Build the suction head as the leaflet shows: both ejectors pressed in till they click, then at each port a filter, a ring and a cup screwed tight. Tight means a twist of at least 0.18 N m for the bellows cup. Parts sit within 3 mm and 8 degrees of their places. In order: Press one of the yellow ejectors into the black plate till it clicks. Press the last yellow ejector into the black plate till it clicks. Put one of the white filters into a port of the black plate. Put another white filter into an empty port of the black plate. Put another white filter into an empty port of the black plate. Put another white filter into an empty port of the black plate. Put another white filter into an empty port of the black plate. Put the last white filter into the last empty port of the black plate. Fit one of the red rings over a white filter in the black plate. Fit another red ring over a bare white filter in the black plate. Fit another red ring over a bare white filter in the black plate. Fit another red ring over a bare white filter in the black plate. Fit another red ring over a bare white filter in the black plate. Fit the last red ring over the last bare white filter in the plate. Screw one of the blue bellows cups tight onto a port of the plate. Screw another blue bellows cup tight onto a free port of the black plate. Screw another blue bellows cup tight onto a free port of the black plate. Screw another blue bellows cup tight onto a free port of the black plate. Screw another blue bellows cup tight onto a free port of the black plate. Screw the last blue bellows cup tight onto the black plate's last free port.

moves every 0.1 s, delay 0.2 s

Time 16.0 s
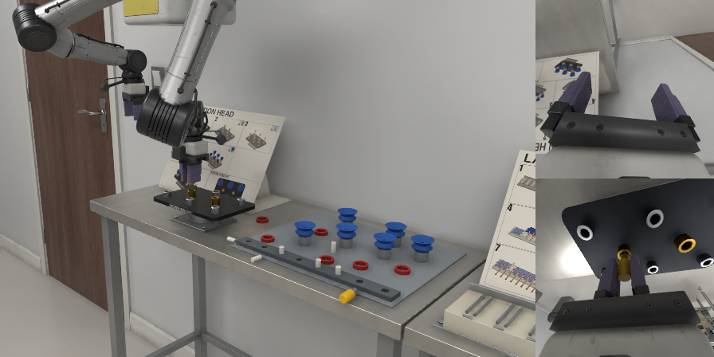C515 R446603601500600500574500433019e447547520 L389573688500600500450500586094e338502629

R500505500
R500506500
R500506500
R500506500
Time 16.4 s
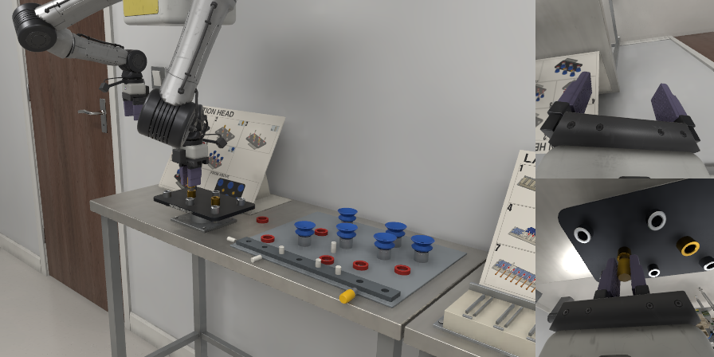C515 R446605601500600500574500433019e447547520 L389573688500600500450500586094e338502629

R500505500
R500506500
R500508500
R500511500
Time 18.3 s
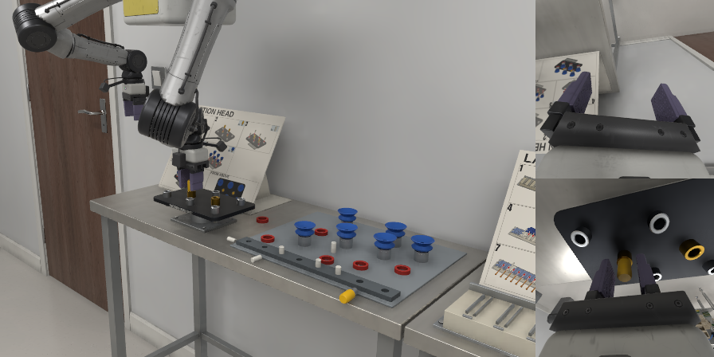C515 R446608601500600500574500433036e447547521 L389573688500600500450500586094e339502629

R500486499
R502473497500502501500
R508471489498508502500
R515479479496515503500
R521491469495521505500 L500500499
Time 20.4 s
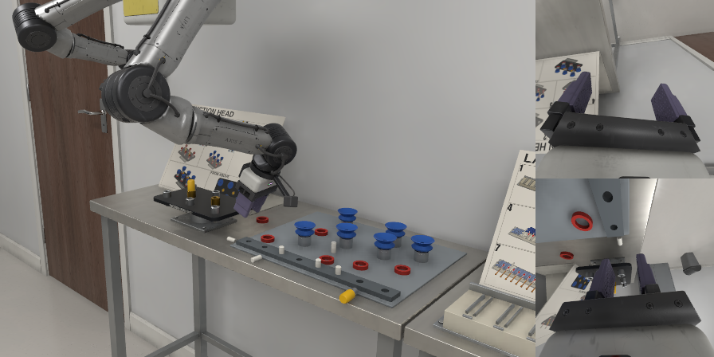C515 R488605543464589528438500421036e438532493 L389573688500600500450500586094e339502628

R530506466506527505500
R530505466507527504500
R530505466508527503500
R530506466508527502500
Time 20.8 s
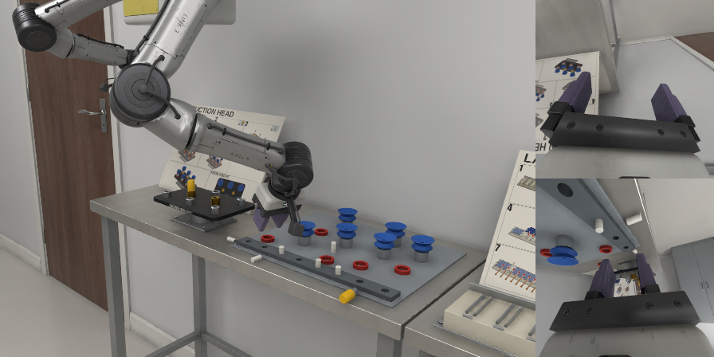C515 R500607528473583549412500452036e440533493 L389573688500600500450500586094e339502628

R532506466508527502500
R532506465508527501500
R532506464508527500500
R532505464508527499500
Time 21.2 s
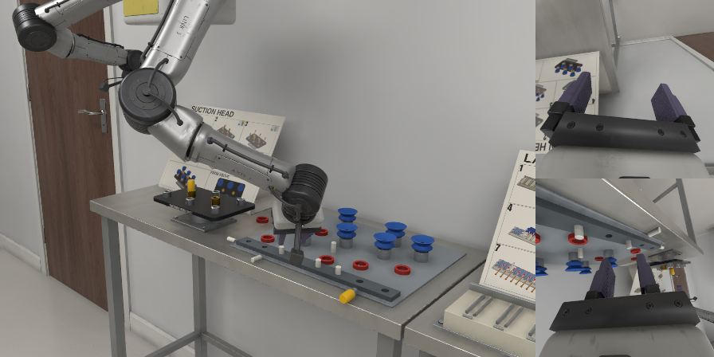C515 R513609514493575566401500490036e445536493 L389573688500600500450500586094e339502628

R532505464507527498500
R532505464507526497500
R530505465507525497500
R525505471505521497500
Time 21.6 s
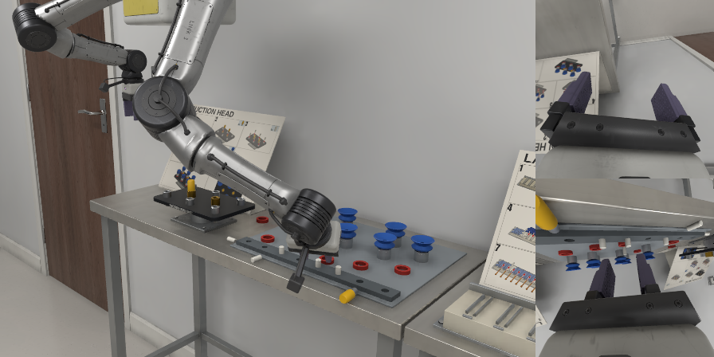C515 R526611498522566572404500529036e452540495 L389573688500600500450500586094e338502628

R519504479504516498500
R512502487502510498500
R507501492500505499500
R503501497500502500500
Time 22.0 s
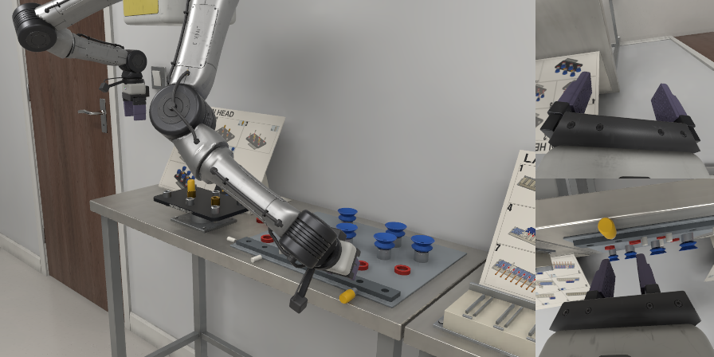C515 R536613485546558567418499557036e460543496 L389573688500600500450500586094e339502628

hold
R500500500
hold
hold
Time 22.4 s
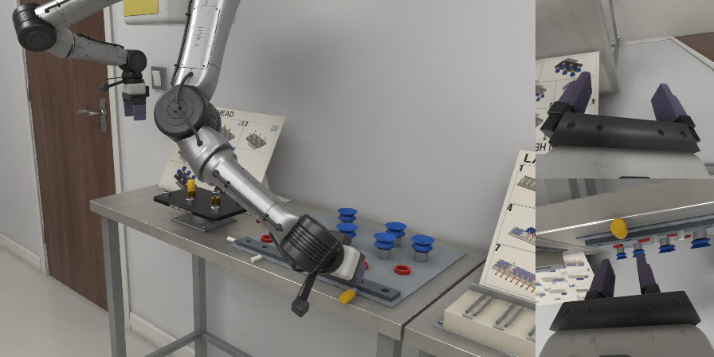C515 R538614483550557565421499561036e461543496 L389573688500600500450500586094e339502628

hold
R499508501500502500500
R499516501500503500500
R499519502
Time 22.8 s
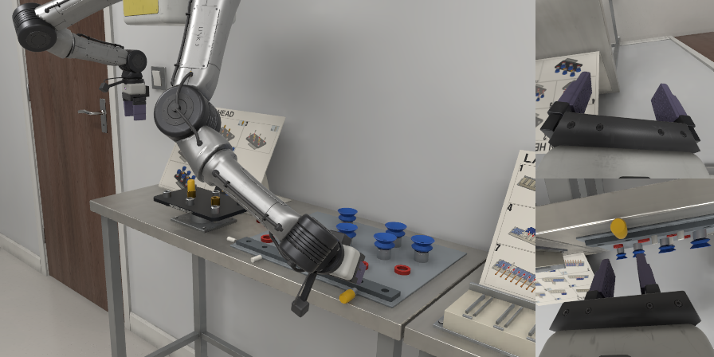C515 R538614483550557565421499561036e461543496 L389573688500600500450500586094e339502628

R500518500499501500500
R500515500
R499513500500500500500
R500509500
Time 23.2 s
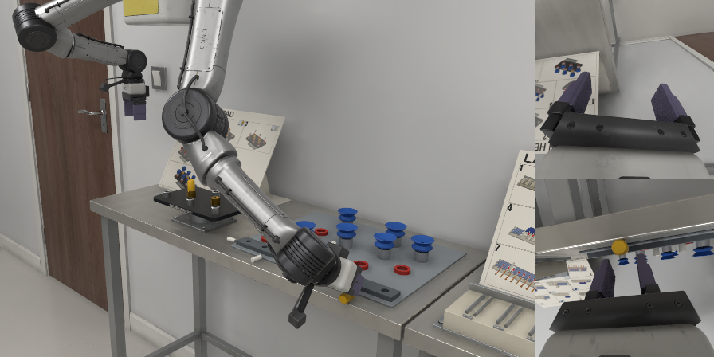C515 R538621483552557564422500563036e465545497 L389573688500600500450500586094e339502628

R500505500
R500502500
hold
hold
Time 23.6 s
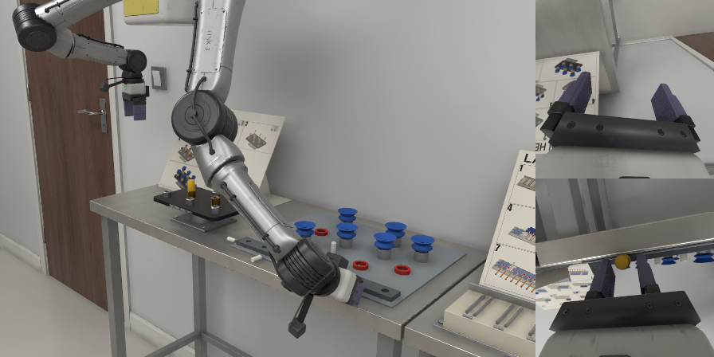C515 R538625483552557564422500563036e469545497 L389573688500600500450500586094e339502628

R500500500500500500464
R500500500
hold
hold
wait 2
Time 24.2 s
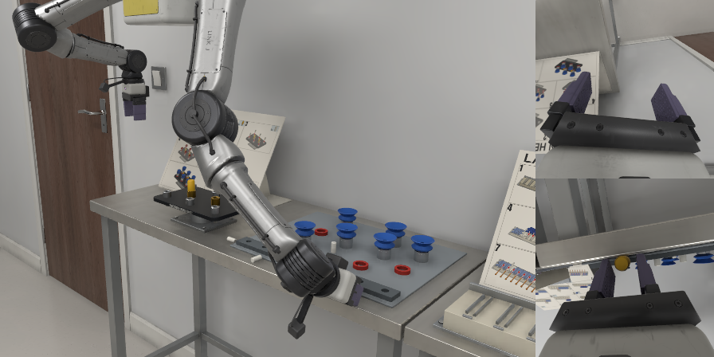C515 R538625484552557564422500563036e469545497 L389573688500600500450500586094e339502628

hold
hold
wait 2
R501486501
R502474502499499500500
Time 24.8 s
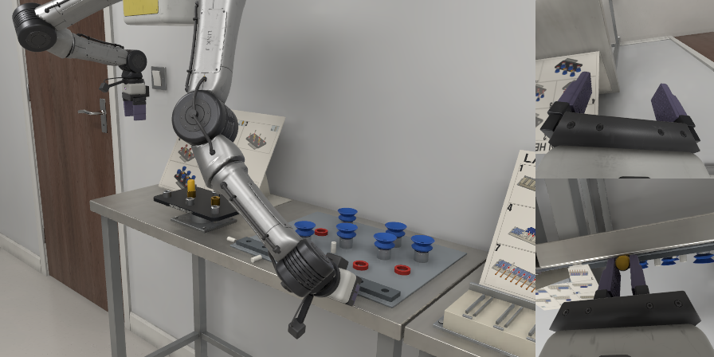C515 R538625484552557564422500563018e469545497 L389573688500600500450500586094e339502628

R502473505496492502500
R503480508493483504500
R504488507490475506500
R501494505487471506500
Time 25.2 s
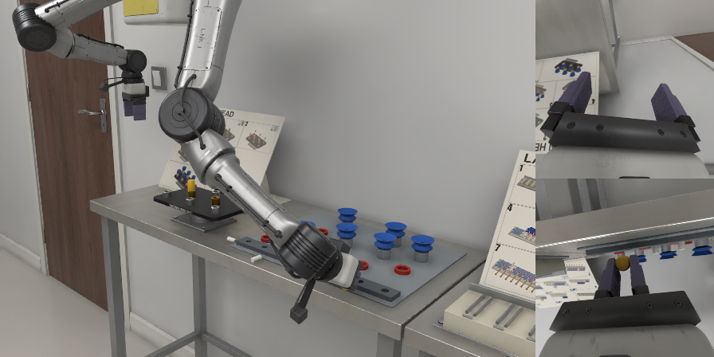C515 R538617485548560564420500560018e463544497 L389573688500600500450500586094e339502629

R499497504485468505500
R499499503485468503500
R501499503485469501500
R502498503484469500500
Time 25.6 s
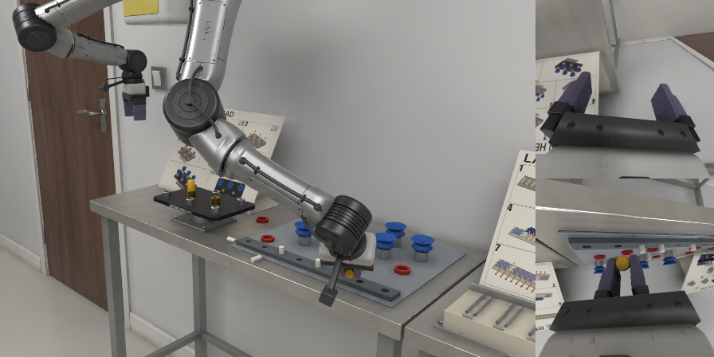C515 R539614487516574565403501523018e467539487 L389573688500600500450500586094e339502628

R503499503484468498500
R504499503485468496500
R505499503486469494500
R505500503486469492500
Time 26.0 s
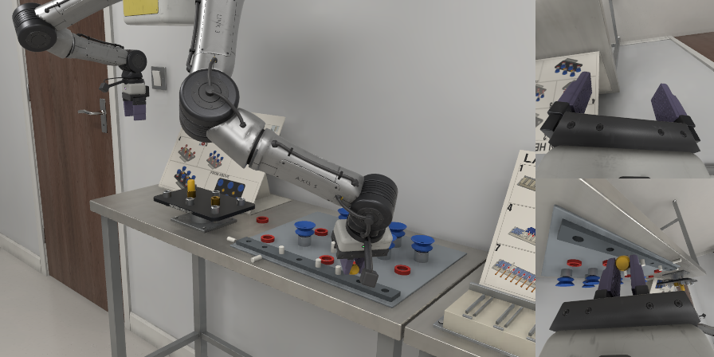C515 R540613488489588547403500477018e473535480 L389573688500600500450500586094e338502629

R506500504487469491500
R507499504489469490500
R508499504490469488500
R508499505491469487500
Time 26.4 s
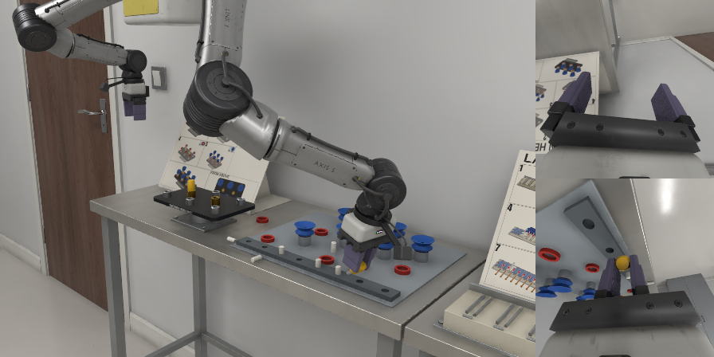C515 R542613490483596520423500436018e477531475 L389573688500600500450500586094e339502628

R509499506493469486500
R510499506495469485500
R509498506497469484500
R509498507498469484500
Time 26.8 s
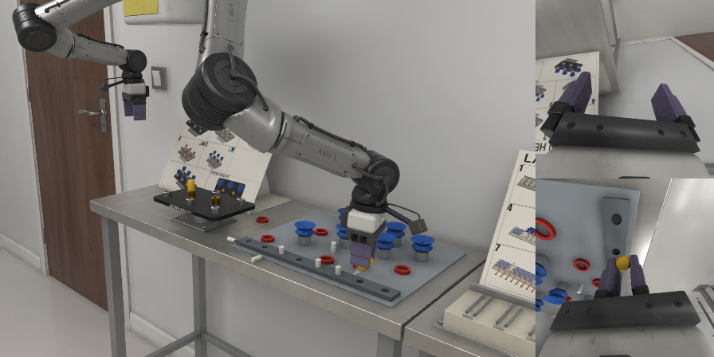C515 R546613492496600502460500408018e478528471 L389573688500600500450500586094e339502628

R509499508500469484500
R510499509502468484500
R508499508504469485500
R507499508505469485500
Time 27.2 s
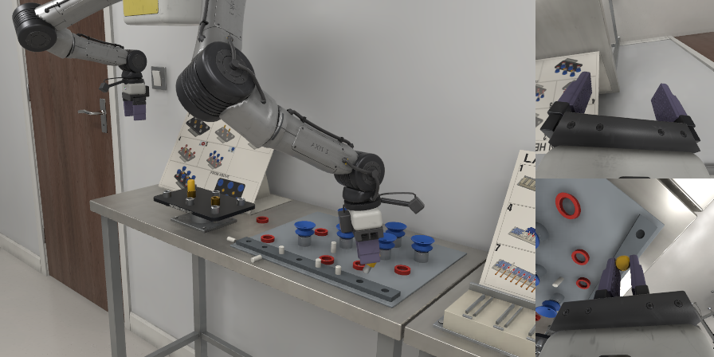C515 R550612495519598501505500400018e477523467 L389573688500600500450500586094e339502628

R506500509507469485500
R505501510508470487500
R504501507508476490500
R504501505507482493500
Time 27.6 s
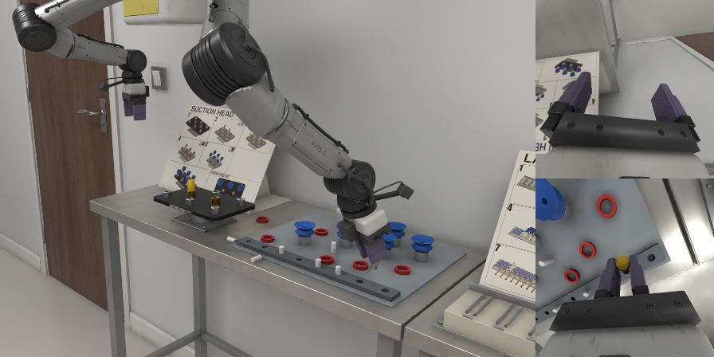C515 R553612499536591521550500413018e483515460 L389573688500600500450500586094e339502628

R503502504505485495500
R504504503504488496500
R504511502502493498500
R503516503
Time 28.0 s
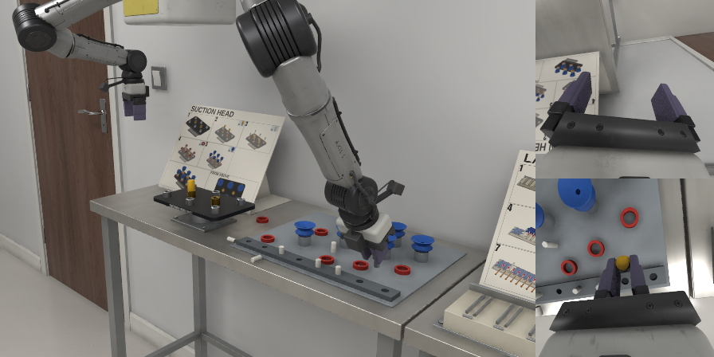C515 R554613502538583540573500432018e504504457 L389573688500600500450500586094e339502628

R500514503
R500508502
R500503500
hold
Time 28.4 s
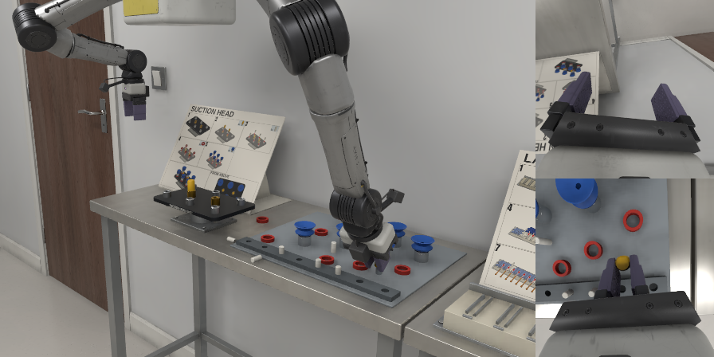C515 R556618503537582544577500437018e514505461 L389573688500600500450500586094e339502628

hold
hold
R500501500
R500502500
R500504500
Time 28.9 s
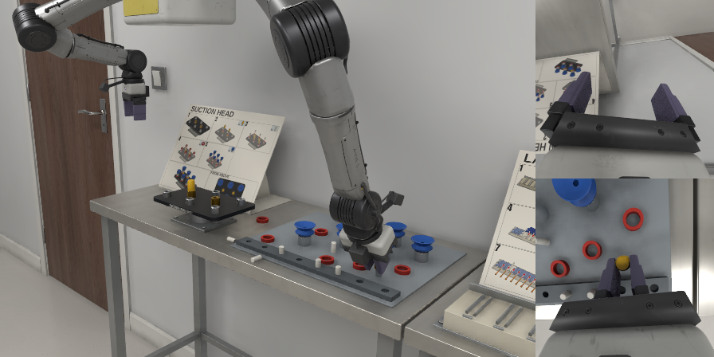C515 R556619503536582544577500436018e514506461 L389573688500600500450500586094e339502628

R500505500
R500505500
R500505500500499500518
R500500500500500500500
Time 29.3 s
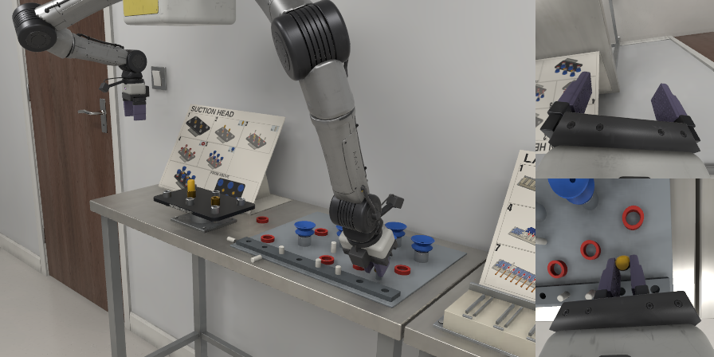C515 R556621503536582544577500436018e514507462 L389573688500600500450500586094e339502628

hold
hold
hold
hold
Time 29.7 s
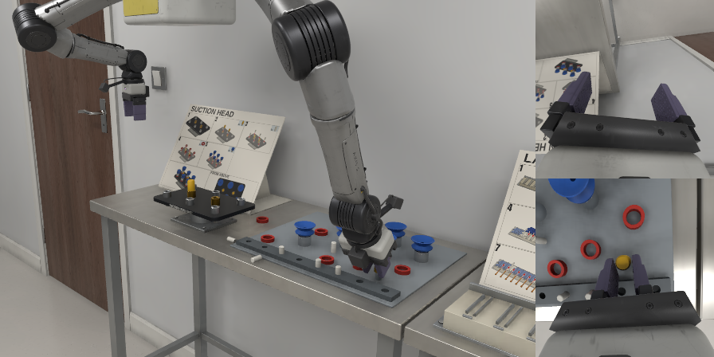C515 R555621503536582545577500437029e514507462 L389573688500600500450500586094e339502628

hold
R500488500
R500477500
R501473501497500502500
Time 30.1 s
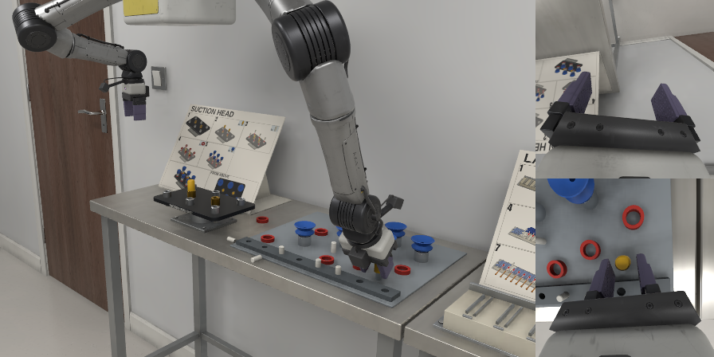C515 R556620503537582544577500436036e514508462 L389573688500600500450500586094e339502628

R502476504495501505500
R502485504491501507500
R501494501488501509500
R500499500487501511500
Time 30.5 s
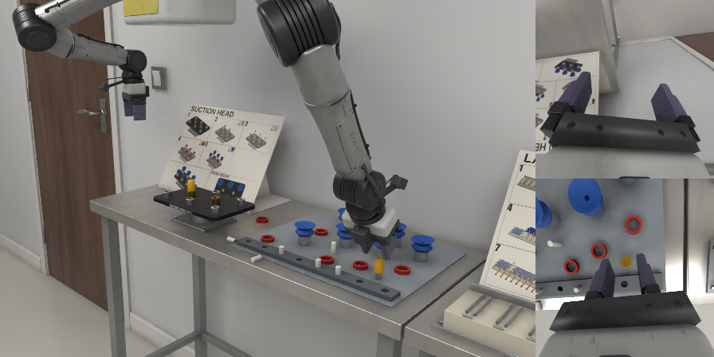C515 R556610503533586540577500436036e509501457 L389573688500600500450500586094e339502628

R502500501487502511500
R502500501487502511500
R500500501487502511500
R500500500487501510500
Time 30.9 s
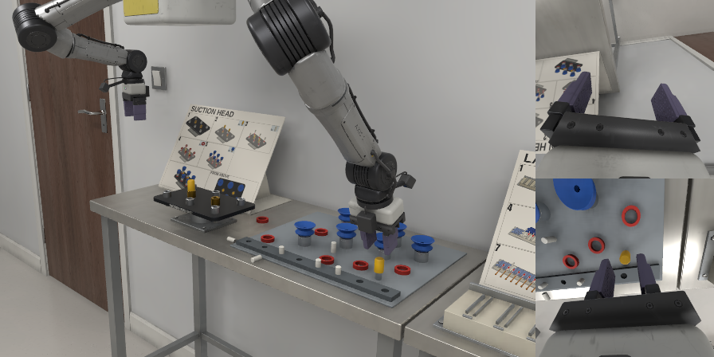C515 R557609503519596522575500434036e506504457 L389573688500600500450500586094e338502628

R500500501488501510500
R500500501491501508500
R501500501494501505500
R500500500497500503500
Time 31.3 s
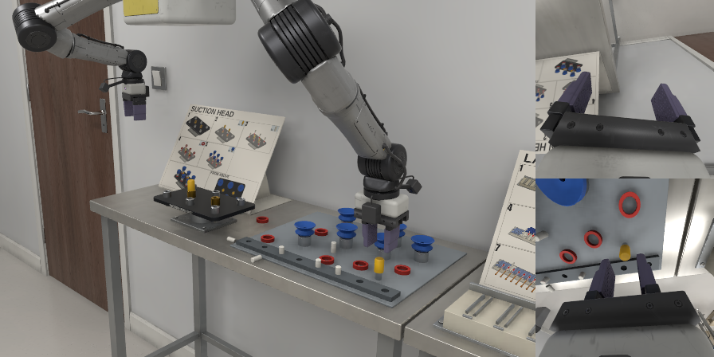C515 R556609504504600505574500433036e510507460 L389573688500600500450500586094e339502628

R500501500498500502500
hold
R500500500
hold
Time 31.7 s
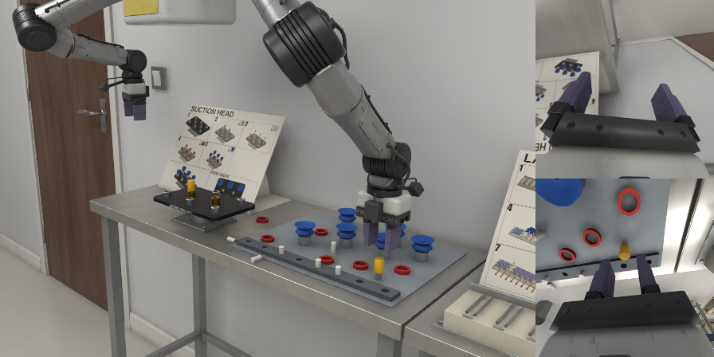C515 R557609504500600500574500433036e512509462 L389573688500600500450500586094e339502628

hold
R500512500
R499524499
R498528500
R499523500500500500464
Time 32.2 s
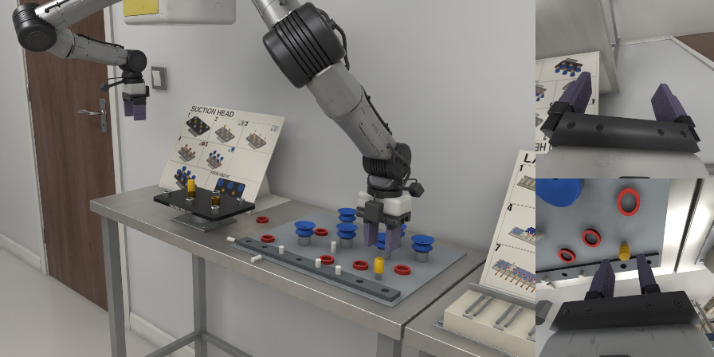C515 R557611504500600500574500433036e512510463 L389573688500600500450500586094e339502628

R501516500
R500509500
hold
hold
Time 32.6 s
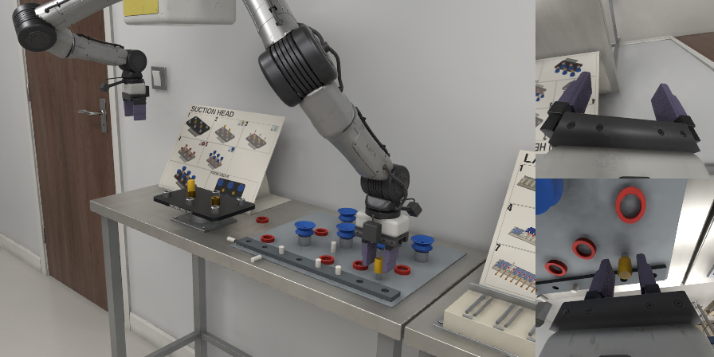C515 R556621504500600500574500433036e510518468 L389573688500600500450500586094e339502628

R500500500
hold
hold
hold
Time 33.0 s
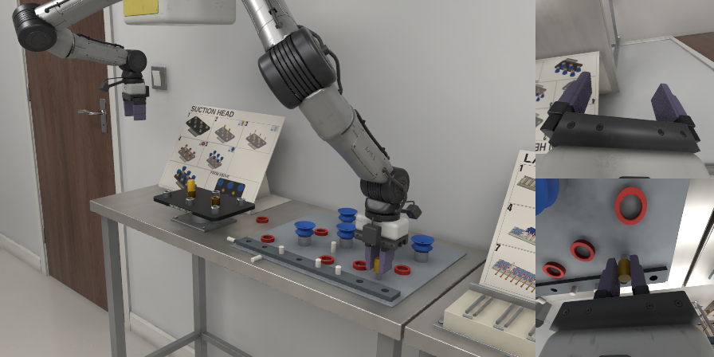C515 R556622504500600500574500433018e510518468 L389573688500600500450500586094e339502628

hold
R494489504
R487480511
R475480521e489493490
R464487531
R457491536
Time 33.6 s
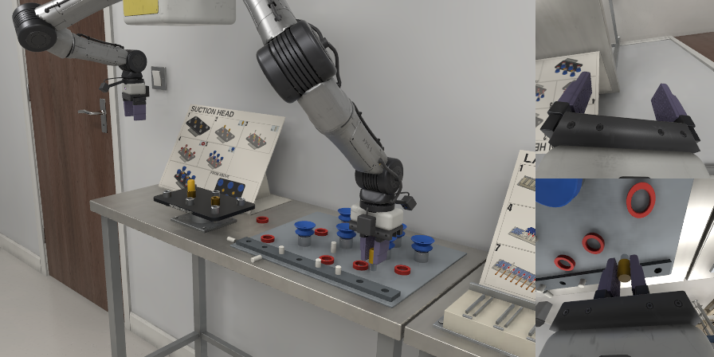C515 R553616507500600500574500433018e509516466 L389573688500600500450500586094e339502628

R457492536
R458492536
R458491536
R458491536
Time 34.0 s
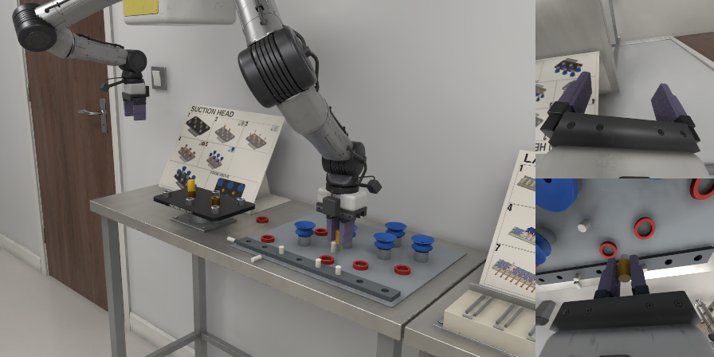C515 R536612522500600500574500433018e502518465 L389573688500600500450500586094e339502628

R458491536
R458491536
R458491536
R458492535
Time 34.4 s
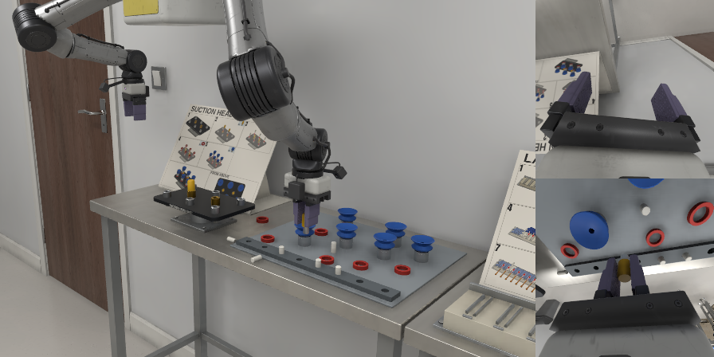C515 R518608537500600500574500433018e493525469 L389573688500600500450500586094e339502628

R458492536
R458491536
R458491536
R458491536
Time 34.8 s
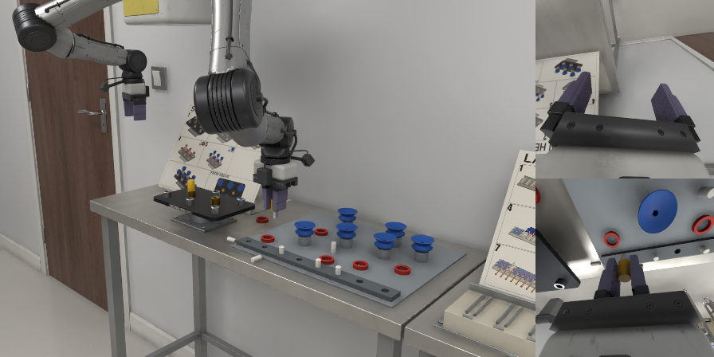C515 R501605553500600500574500432018e482533476 L389573688500600500450500586094e339502628

R458491536
R459491536
R459491535
R459491534
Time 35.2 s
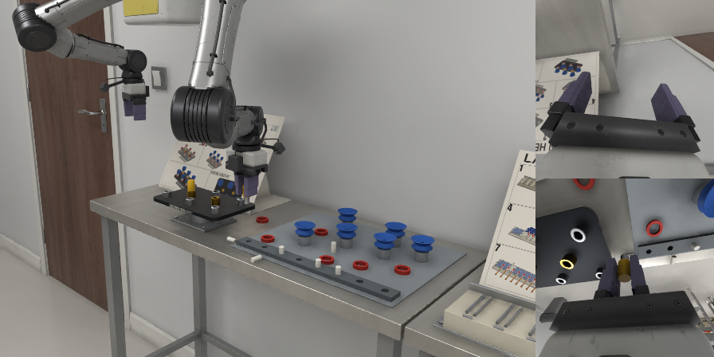C515 R484601569500600500574500432018e470540488 L389573688500600500450500586094e339502628

R462493532
R472501524
R483509515
R493511506
